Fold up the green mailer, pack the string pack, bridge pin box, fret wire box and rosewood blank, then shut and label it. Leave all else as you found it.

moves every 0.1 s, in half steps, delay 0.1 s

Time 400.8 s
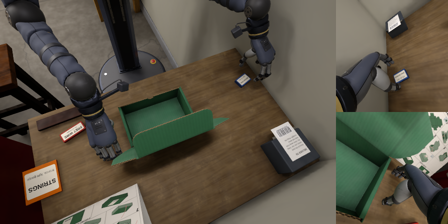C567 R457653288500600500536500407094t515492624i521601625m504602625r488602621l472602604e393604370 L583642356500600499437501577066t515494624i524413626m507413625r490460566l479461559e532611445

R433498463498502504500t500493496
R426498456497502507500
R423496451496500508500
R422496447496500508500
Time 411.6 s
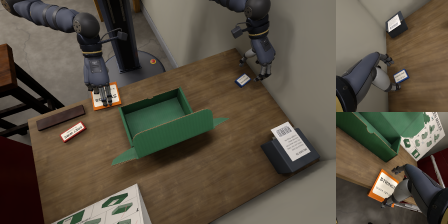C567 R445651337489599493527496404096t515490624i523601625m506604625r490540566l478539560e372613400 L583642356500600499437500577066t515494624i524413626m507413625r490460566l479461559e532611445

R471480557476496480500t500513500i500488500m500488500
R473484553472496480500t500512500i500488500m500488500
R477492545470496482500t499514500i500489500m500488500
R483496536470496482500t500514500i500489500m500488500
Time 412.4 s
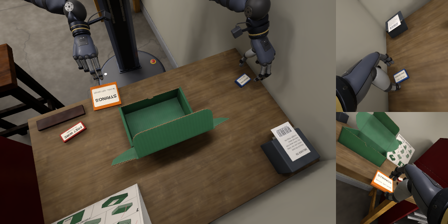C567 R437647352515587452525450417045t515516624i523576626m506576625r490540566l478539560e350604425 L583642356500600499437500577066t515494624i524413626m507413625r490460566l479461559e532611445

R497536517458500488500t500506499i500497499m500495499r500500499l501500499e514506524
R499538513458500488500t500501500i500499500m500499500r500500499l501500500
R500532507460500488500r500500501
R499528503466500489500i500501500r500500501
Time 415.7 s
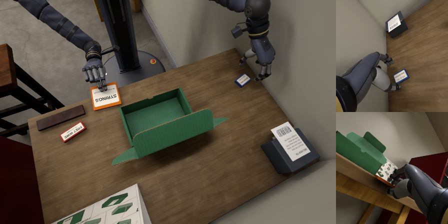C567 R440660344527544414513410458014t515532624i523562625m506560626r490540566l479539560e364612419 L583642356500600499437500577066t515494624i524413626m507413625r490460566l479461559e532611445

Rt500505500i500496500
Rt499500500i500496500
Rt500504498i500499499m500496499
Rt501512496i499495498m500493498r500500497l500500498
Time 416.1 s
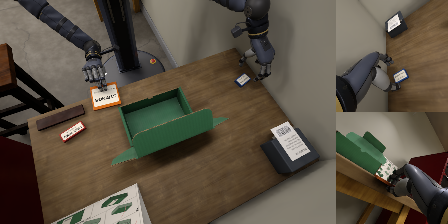C567 R440660344527544414513410458009t515535625i524559626m506559625r490540566l479539560e364612419 L583642356500600499437500577066t515494624i524413626m507413625r490460566l479461559e532611445

Rt502519493i498492497m499490497l500500497
Rt502520493i498491497m499490496r500500497l501500497
R500502500500500500500t502518493r500500497l501500497
Rr500500497
Rm499489495r500500497l500500498
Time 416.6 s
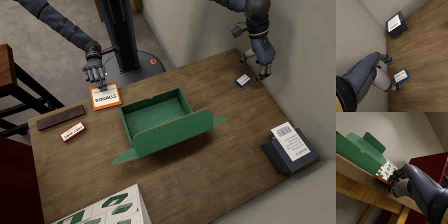C567 R440660344527543414513410458006t515537624i523558625m506559625r490540563l479539557e365613419 L583642357500600499437501577066t515494624i524413626m507413625r490460566l479461559e532611445

Rr500500497l500500498
hold
Rr500501497l500501498
hold
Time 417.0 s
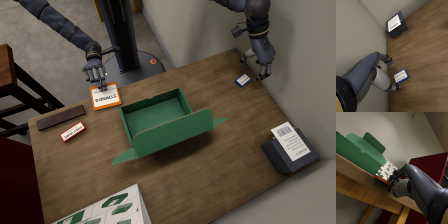C567 R440660344527543414513410459006t515538624i523558625m506559625r490540559l479539554e365613418 L583642357500600499437501577066t515494624i524413626m507413625r490460566l479461559e532611445

hold
Rr500501499l500501498
hold
hold
Rt502517494r499501499l500501499
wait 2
R500496500
R500490500
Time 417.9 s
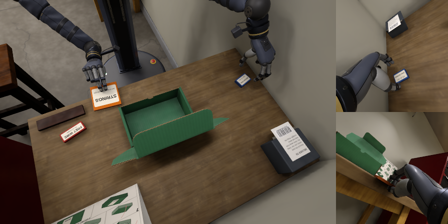C567 R440660344527543414513410459006t515537624i523558625m506559625r490542556l478542551e365613418 L583642356500600499437501577066t515494624i524413626m507413625r490460566l479461559e532611445

R499486498
R500484500
R500480500
R501476497
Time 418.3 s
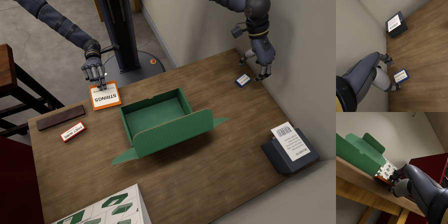C567 R440657343527544414513410458005t515538624i523558625m505558625r490542556l478542551e363612419 L583642356500600499437500577066t515494624i524413626m507413625r490460566l479461559e532611445

R503472493503500501500
R504466488
R504462485503500501500
R503460486503500501500t502514494i499491496r500501500
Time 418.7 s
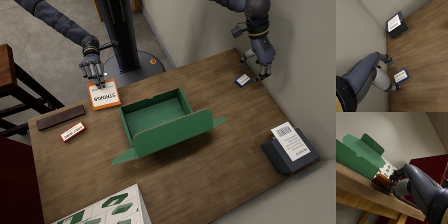C567 R440651342526545415513411457003t515539623i523558625m505557625r490542556l478542551e360611420 L583642356500600499437500577066t515494624i524413626m507413625r490460566l479461559e532611445

R503458491504500502500e489492512
R503456493504500502500
R504452495506500501500
R501450494506500501500
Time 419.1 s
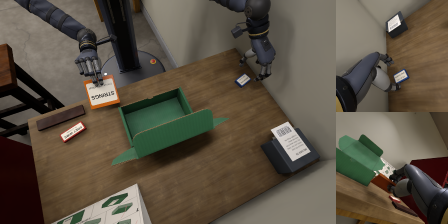C567 R441642340526548416514412454003t516539623i523557625m505557625r490543556l478542551e357609422 L583642356500600499437501577066t515494624i524413626m507413625r490460566l479461559e532611445

R501448494506500501500
R501450497506500501500
R500468500
R500488500t501514495m500490495
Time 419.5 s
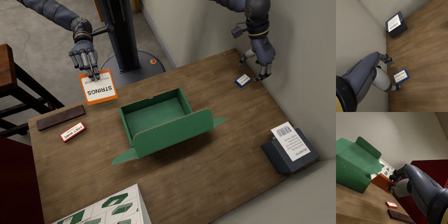C567 R441631339525553419515415450003t516539623i524557625m505557625r490543556l478542551e355607424 L583642356500600499437500577066t515494624i524413626m507413625r490460566l479461559e532611445

R500498500500500500500
hold
hold
R560488500501496502500
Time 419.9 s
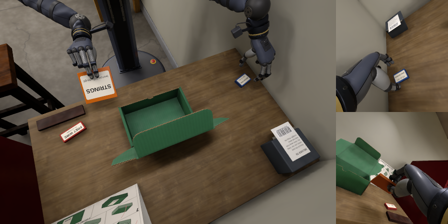C567 R441630339525553419515415449003t515539623i524557624m506556625r490543556l478542551e354607425 L583642356500600499437500577066t515494624i524413626m507413625r490460566l479461559e532611445

R617474497504492502500
R632470491507492503500
R621476485508492504500
R597482479508492502500e576524459
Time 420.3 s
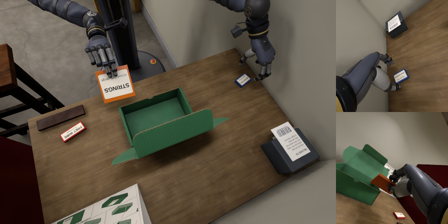C567 R460626338527556421519417448003t515539623i523557624m506556625r490543556l478542551e370614424 L583642356500600499437501577066t515494624i524413626m507413625r490460566l479461559e532611445

R574488473508494502500e548512433
R553496456509496503500e531504415
R541502443512496504500e525496410
R532506430513498505500e528494420
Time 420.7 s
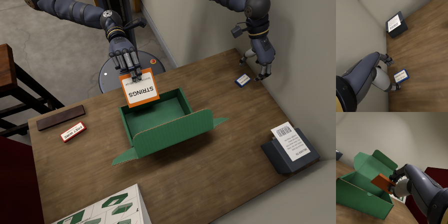C567 R478623331529561426522421444003t515539623i523557624m506556625r490543556l478542551e383617411 L583642356500600499437501577066t515494624i524413626m507413625r490460566l479461559e532611445

R527508423513500505500e536492436
R523512431513500505500e535492449
R518516441513500505500
R518528451512500504500
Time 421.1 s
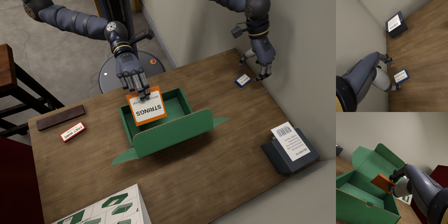C567 R484626316527569433526428436003t515539623i523557624m506556625r490543556l478542551e390616396 L583642356500600499437501577066t515494624i524413626m507413625r490460566l479461559e532611445

R517538457511500505500
R512540468511500505500
R509538477509500503500
R505536487507500503500
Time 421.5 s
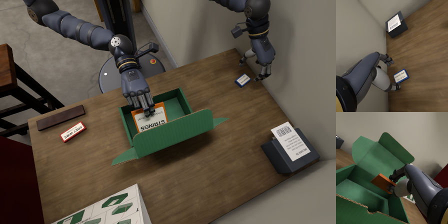C567 R487634307524576439528435430003t515539623i523557624m506556625r490543556l478542551e396614390 L583642356500600499437500577066t515494624i524413626m507413625r490460566l479461559e532611445

R503532491504500502500
R503526493
R503520493503500501500t500511496i499494498
R503510491t500508498i499495499m500492496
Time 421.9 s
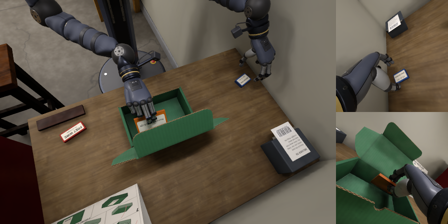C567 R489641304523578442529438428003t515539623i523557624m506556625r490543556l478542551e399613389 L583642356500600499437501577066t515494624i524413626m507413625r490460566l479461559e532611445

R504500488503500501500t500505499i499497499m500495497
R506492484t500502499i500499499m500498499
R507490483501500502500t500501499i500501499m499501500e507490478
R507492485501500502500t500500499i500502500m500502500
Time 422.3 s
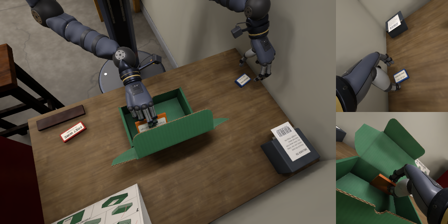C567 R489642302523579443530439426005t515537624i523557624m506556624r490543556l478542551e401613387 L583642356500600499437501577066t515494624i524413626m507413625r490460566l479461559e532611445

R503494491503500501500i500501500m500501500
R500500500506500501500t500499500i500502500m500501500
R497504507508500504500t500495500i500505500m500505500
R496506508511500505500t500484501i500514501m500514501r500498504l500499501
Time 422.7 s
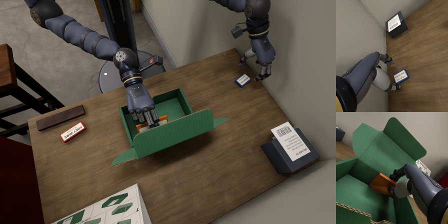C567 R490641300522581445530441425007t515536623i523559624m506558625r490543556l478542551e402611384 L583642356500600499437500577066t515494624i524413626m507413625r490460566l479461559e532611445

R496508508511500505500t500493501i500505501m500506500r500499504l501498505
R496512508511500505500t500489501i500510501m500510501r500497505l500498504
R497514509512500504500t500497500i500502500m500503500r500499505l501498504
R496514508513500505500t500490500i500510500m500511500r500499505l501499504
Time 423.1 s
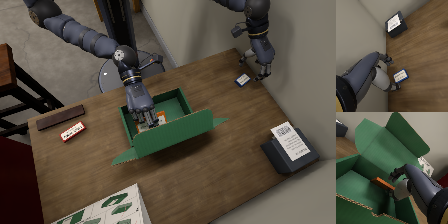C567 R489643302519586452532448421028t515525624i523568625m506568625r490541560l478540554e401611384 L583642356500600499437500577066t515494624i524413626m507413625r490460566l479461559e532611445

R497516507515500507500t500498500i500502500m500502500r500501503l501500504
R499518506516500506500t500491500i500509500m500508500r500500502
R499518506516500506500t500497500i500503500m500502500r500500501l500500502
R498518501515500507500t500492500i500508500m500508500
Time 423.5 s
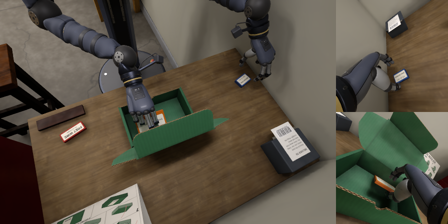C567 R489647304515591462534459416043t515518624i523575625m506575625r490541565l479539559e402610382 L583642356500600499437501577066t515494624i524413626m507413625r490460566l479461559e532611445

R498520501515500507500t500498500i500502500m500503500r500500501
R499518503513500505500t500494500i500506500m500506500
R499516503512500504500t500497500i500503500m500503500
R500514500511500502500t500495500i500505500m500505500
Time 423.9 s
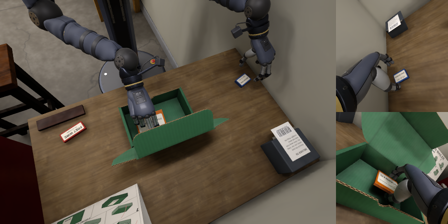C567 R488651305511595472536470412055t515512624i524582625m506582625r490540566l479539560e404609380 L583642356500600499437500577066t515494624i524413626m507413625r490460566l479461559e532611445

R500514500509500503500
R499512503508500504500t500497500i500503500m500503500
R499508506508500504500i500502500m500502500
R497504507507500503500
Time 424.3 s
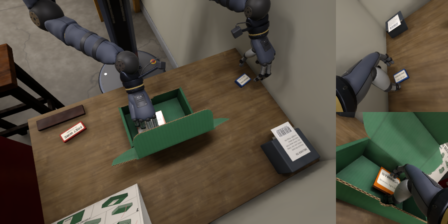C567 R488655305509597479536477410065t515507624i524587625m506587625r490540566l479539560e405608379 L583642356500600499437500577066t515494624i524413626m507413625r490460566l479461559e532611445

R496500508507500503500
R496492505507500503500t501499500
R500480500507500503500
R501462497506500501500
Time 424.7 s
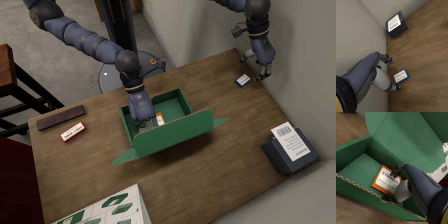C567 R487655307506598484537483409067t515506625i524588625m506588625r490540566l479539560e405608378 L583642356500600499437500577066t515494624i524413626m507413625r490460566l479461559e532611445

R501448497504500502500
R498438497504500502500e496488476
R493434497506500501500
R489428498506500501500
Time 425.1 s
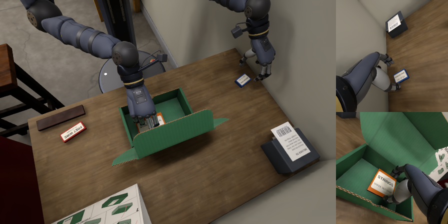C567 R487644307505599487537486408067t515506625i524588625m506588625r490540566l479539560e405606375 L583642356500600499437500577066t515494624i524413626m507413625r490460566l479461559e532611445

R486428497504500502500e491482470
R492454498e492484474
R496486501501500502500
R498500501
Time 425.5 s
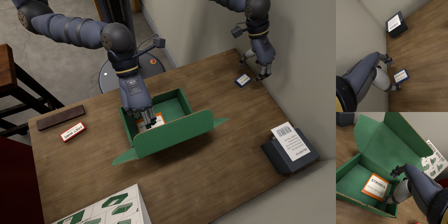C567 R485631306504599490537489408067t515505625i524588625m506588625r490540566l479539560e403603369 L583642356500600499437500577066t515494624i524413626m507413625r490460566l479461559e532611445

hold
R493500497500498500500t500503500i500497500m500497500 L500504500
R451500492503494501500t500504500m500498500r500500499 L499524498
R406500487504488502500t500503500m500498500r500500499 L495544496
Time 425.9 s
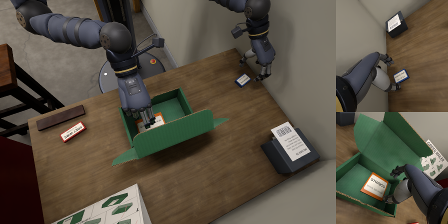C567 R484631306504599491538490408065t515507625i524586625m506587625r490540566l479539560e403603369 L583643356500600499437501577066t515494624i524413626m507413625r490460566l479461559e532611445

R385502485504484502500t500505500i500497500m500497500 L494548495502500499500
R386500486504484502500t499500500i500499500m500499500r500500501 L495542496
R392500487505486504500i500501500r500500501 L500536500
R396502487507486503500i500501500 L501534502
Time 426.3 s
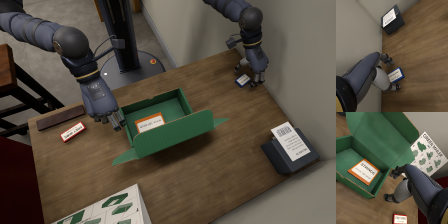C567 R459631303503600494548493413059t515510625i524584625m506584625r490540566l479539560e382602369 L582653355500600500437500577066t515494624i524413626m507413625r490460566l479461559e530612445

R400506486506486501500t500499500e409468505 L501526502
R400512486504488502500 L498518501t500495500i500503500m500504500
R400526486504488502500 L497508499t500488500i500511500m500512500
R406538487504488502500 Lt500488500m500512500
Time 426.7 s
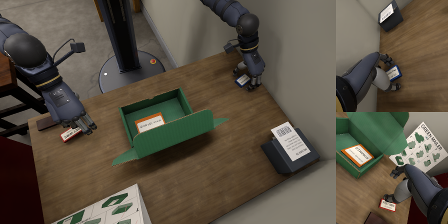C567 R437633300501600497557497418061t515509625i524585625m506585625r490540566l479539560e363596371 L582658356500600500437500577062t515492624i524414626m507414625r490460566l479461559e530612445

R413544490504488502500 L500502500t500489500i500511500m500512500
R426542491504490502500 Lt500491500m500505500
R454526493 L501502502t500498500i499506500m500505500
Lt500501500i499506500m500501500
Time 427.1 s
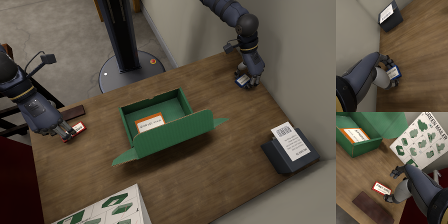C567 R420642298500600500563500423061t515509625i524585625m506585625r490540566l479539560e350590374 L582658355500600500437500577038t515480625i524426626m507426625r490460566l479461559e529612445

Lt501497499i499503499m499503499r500500499
Lt501490498i500504499m499505498r500500497l500500498
Lt501484497i500505499m499507498l501500497
Lt501485497m500505499r500500497
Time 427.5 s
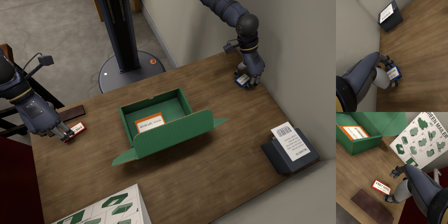C567 R419642298500600500563500423061t515509625i524585625m506585625r490540566l479539560e349590375 L582658356500600500437500577036t515480624i524428625m506429625r490460564l478461558e529612445

Lt500485497i499507498m500507498r500500497l501499497
Lr500500497
Lm500508498r500500497l500500498
Lt500486497i499507499r500500497l500500498
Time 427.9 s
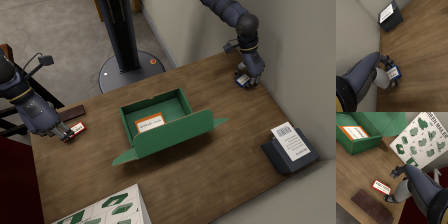C567 R419642298500600500563500423061t515509625i524585625m506585625r490540566l479539560e349590375 L582658356500600500437500577035t515478624i524428625m506429625r491460561l479460555e529612445

L500500500
L500496500r500499498l500499498
L500486500
L502476499
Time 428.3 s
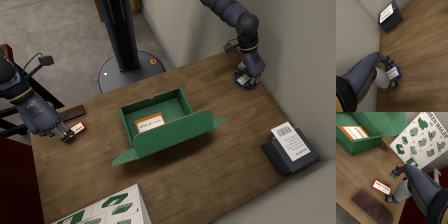C567 R419642298500600500563500423061t515509625i524585625m506585625r490540566l479539560e349590375 L582657356500600500437500577035t515479624i523428625m506429625r491460558l479459553e529612445

L500464500i500507499r499499499l500499499
L500452500
L500436500
L500430500r500499499l500500499
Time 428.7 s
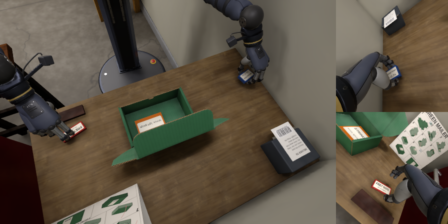C567 R419642298500600500563500423061t515509625i524585625m506585625r490540566l479539560e349590375 L582649356500600500437500577035t514479624i524429626m506429625r490459557l478458552e530612445

L500454500
L501484502
hold
L502500499
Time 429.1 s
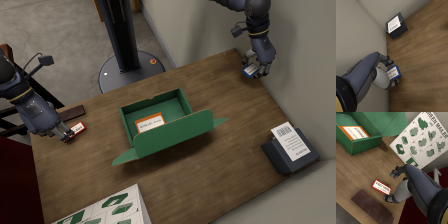C567 R419642298500600500563500423061t515509625i524585625m506585625r490540566l479539560e349590375 L582641356500600500437500577035t514479624i524429626m506429625r490458556l478458551e532611444

R500504500 L495498496
R500526500 L465482481500504500500
R500548500 L432466464500508500500
R499552498 L416460456500510500500
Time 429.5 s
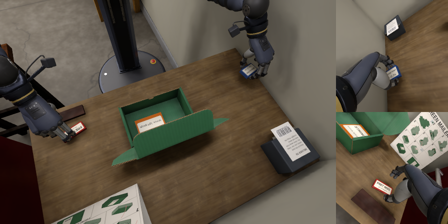C567 R419646298500600500563500423061t515509625i524585625m506585625r490540566l479539560e350591375 L578638353500600500438500579035t514479624i524429626m506429625r490458556l478458551e532611443

R501546497 L415464454500510500500
R500538500 L417474453500510500500e488498469
R501532502 L417486453501510502500e496494473
R501524502 L409492449501510502500e505490472
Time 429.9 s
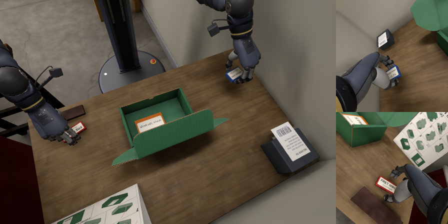C567 R419655298500600500563500423061t515509625i524585625m506585625r490540566l479539560e353594376 L559631343500600500444500583035t514479624i524429626m506429625r490458556l478458551e527612437

R500518500t500504500i500496500m500496500 L401498444500510500500e502490467
Rt500512500i500488500m500488500 L395500439500512500500e509484460
Ri500488500m500488500 L389502434499514503500e512476450
Rt500511500i500488500m500488500 L390504432498514501500t502486498r500499499e516470443
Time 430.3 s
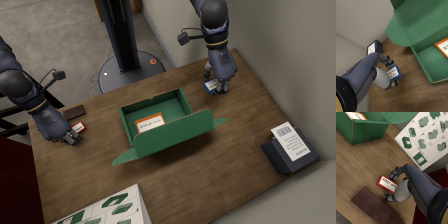C567 R419658297500600500563500423048t515514625i524578625m506578626r490540566l479539560e354595376 L537631330500600500451500587035t514479624i524429626m506429625r490458556l478458551e528609429

Rt500510500i500495500m500495500 L392504436498512501500e517464437
R500504500t500510500i500495500m500495500 L404504442500510500500e516458435
Rt500503499m500497499 L419506449501510502500e499464442
Rt501508498i500494499m500494499r500500498l500500498 L438506460499508503500e482480459
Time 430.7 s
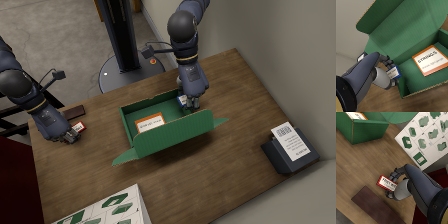C567 R419658298500600500563500423033t515521625i524569626m506570626r490540566l479539560e354595376 L515632317501600500459500591035t515479625i524429626m506429625r490457556l478458551e531601416

Rt501514496i499492498m500492497r500500497l501500497 L456508472498506501500
Rm500493498 L477520484
Rt501516497i499493499m500493498r500500497l501501497 L492536496
Rt501514497r500500497 L500560500
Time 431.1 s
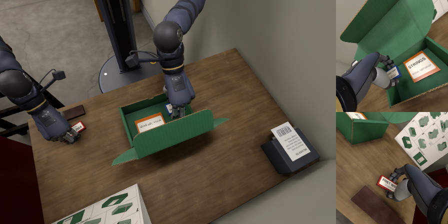C567 R419658298500600500563500423031t515522624i524567625m507567625r490540563l479539557e354595376 L507635312500600500462500593035t515479625i524429626m506429625r490457555l478458551e527599409

Rl500500498 L503576501
Rt501515497r500500497l500500498 L500570500
L498554501
R501500502t501515497m499494498r500501497l500501498 L500542500500500500500
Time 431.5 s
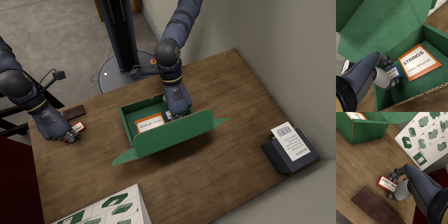C567 R419658298500600500563500423030t515522624i524567625m507567625r490540560l479540554e354595376 L507650312500600500463500593035t515479625i524429626m506429625r490457555l478458551e524601411

R501494502 L500534500
R500486500 L500522500
R499476498i499493498r500501498l500501498 L500514500t500489498i499505499m500505499
R500464500 L501508502t500496500i500502500m500502500
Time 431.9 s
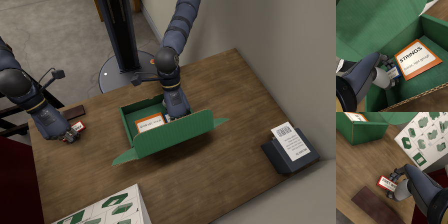C567 R419656298500600500563500423030t515522624i524567626m506567625r490541558l479541553e354594376 L507656312500600500463500593035t515479625i524429626m506429625r490457555l478458551e522602412

R500454500 L500502500t500501500i500499500m500499500
R500442500500498500500r499501499 Lt500502500i500498500m500498500
R501438502 Lt500503500i500496500m500497500
R500454500 Lt500504500i500496500m500496500
